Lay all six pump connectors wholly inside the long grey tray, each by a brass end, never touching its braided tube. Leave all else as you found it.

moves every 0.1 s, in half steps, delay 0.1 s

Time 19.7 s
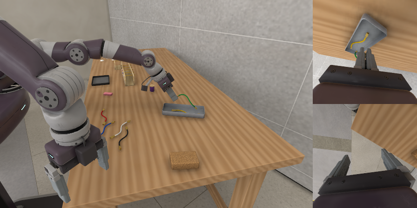C529 R459589322499600500558501581094e403490330 L522601448554584506479506598008e422542437

L476550502498498511500
L478538501
L487524502
L493512500
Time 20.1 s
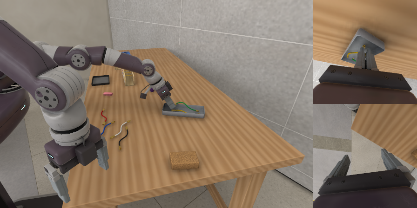C529 R459589322499600500558501581094e403491330 L519611449550586506478506597008e423547438

L496504500500500500507
L496502500
L497496501
L497480501499500502500
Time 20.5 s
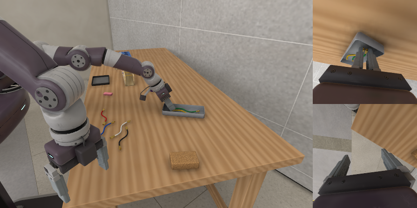C529 R459589322499600500558501581094e403491330 L519613449550586506478506597015e423548438

L492462498498498503510
L473446482493494508500
L453440465490488513513
L433458449488486516500
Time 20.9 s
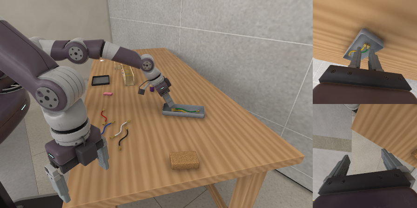C529 R459589322499600500558501581094e403491330 L516604446547588505474509596037e422540437

L419484436487486518512
L414498433489484519500
L414502433491484520500
L412502432490484522500
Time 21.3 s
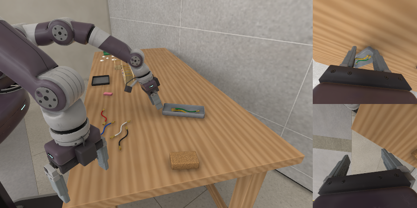C529 R459589322499600500558501581094e403491330 L499601432535594502462513592050e416521431

L412502432490484522500
L413504435492484521500
L414504433495482520500
L414504433495482520500
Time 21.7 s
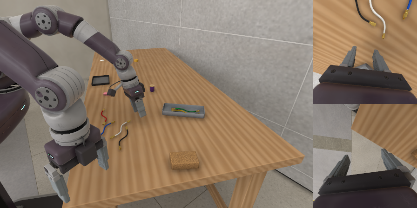C529 R459589322499600500558501581094e404491330 L480602417521598499449512585050e409511424

L413504435497484521500
L415510436500484521500
L418516438501482519500
L433518449500486516500
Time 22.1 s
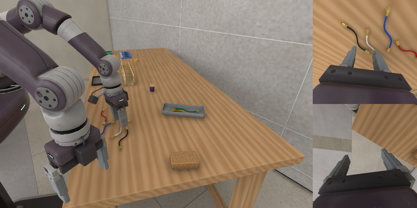C529 R459589322499600500558501581094e404491330 L462604403507600500437505577050e404506416

L450516463500490512500
L472510481
L489502496
L497500501499500502500
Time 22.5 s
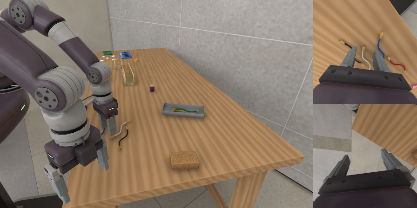C529 R459589322499600500558501581094e404491330 L453607396501600501432500573050e402506411

L499498502
hold
L497500501500500500474
L498514496
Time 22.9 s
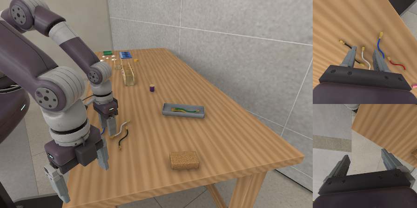C529 R459589322499600500558501581094e404491330 L453607396500600500432500573050e402506411

L500528493500498500500
L500534496
L498534499
L498524499
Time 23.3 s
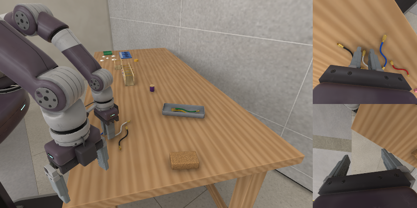C529 R459589322499600500558501581094e404491330 L454614395500600501431499572024e404510410

L497516501
hold
hold
hold
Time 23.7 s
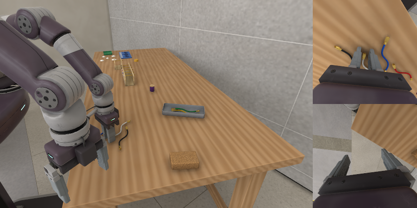C529 R459589322499600500558501581094e404491330 L454617395500600501431499572024e405512410

L499498502500498500483
hold
hold
hold
L499490502
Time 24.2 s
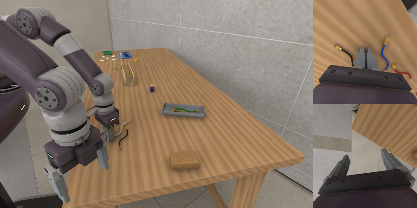C529 R459589322499600500558501581094e404491330 L454617395500600501430499572008e405512410

L501472503500500500497
L503446506498502499500
L507418509499504497500
L508406510499512495500
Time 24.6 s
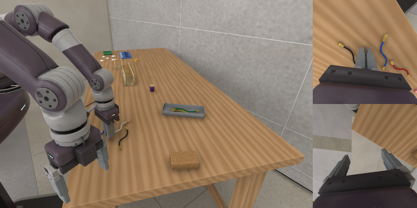C529 R459589322499600500558501581094e404491330 L454611395500600500431500572008e404509411

L510408511499522490500
L517414515498530487500
L528424523498532487500
L541444533501532487500
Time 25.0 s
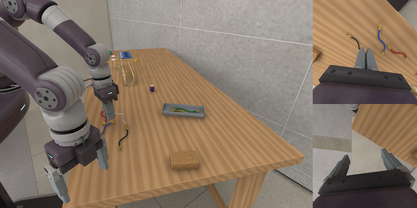C529 R459589322499600500558501581094e404491330 L457591398508600498443506582008e396497414

L553464545504532486500
L560484552505532484500
L564498554506532482500
L563502555507532483500
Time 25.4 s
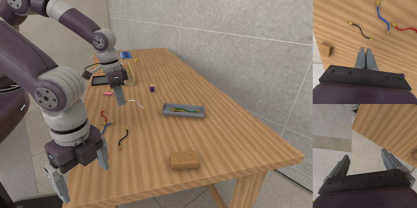C529 R459589322499600500558501581094e404491330 L469583407518598497466509594008e397496420

L563506555509530484500
L564506554510530483500
L563506555513530482500
L563506555515528483500
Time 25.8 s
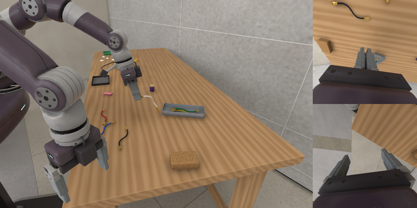C529 R459589322499600500558501581094e403491330 L483584419528596498491505599008e403502425

L561506554514528485500
L564506554515530483500
L563506555516528484500
L561504554518526485500
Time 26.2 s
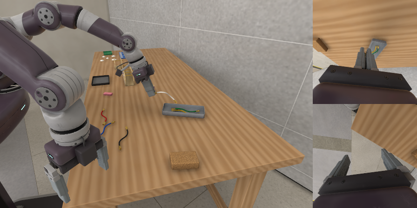C529 R459589322499600500558501581094e403491330 L496585430537593500511496599008e410509430

L562506553519528483500
L557506549518524485500
L546504541513518489500
L530500527510510492500
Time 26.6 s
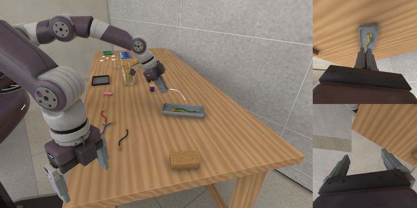C529 R459589322500600500558501581094e403491330 L511587443548588504532479592008e416520435

L515498511505504496500
L502498501
hold
hold
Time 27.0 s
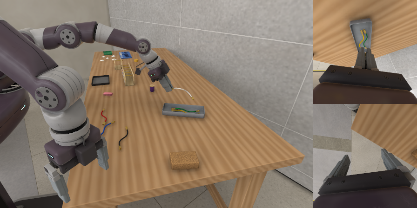C529 R459589322499600500558501581094e403490330 L515587446550586505536474589008e418525437

hold
hold
L497498501
hold
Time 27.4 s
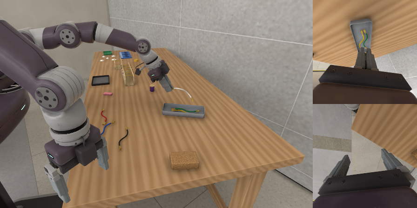C529 R459589322499600500558501581094e403491330 L515587446551586505536474590008e418525436

hold
hold
hold
hold
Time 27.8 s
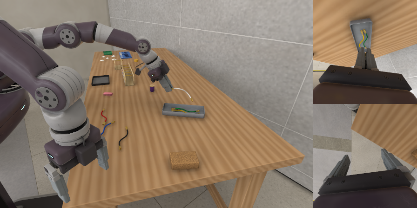C529 R459589322499600500558501581094e403491330 L515587446551586505536474590008e418525437

L508514498
L521532496501502498500
L529544494501504494500
L532548493503504490500
